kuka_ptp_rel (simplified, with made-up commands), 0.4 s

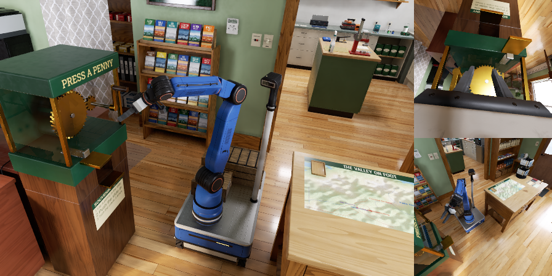R joints 31 -18 99 -43 73 62, 561 -453 225, 1 -76 -65, 100 1 1, 52. Camera 1627 255 852, -83 -22 -51, -29 96 5

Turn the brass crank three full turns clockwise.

PTP_REL {A1 5.04, A2 -3.90, A3 -4.95, A4 3.75, A5 3.52, A6 -9.80}
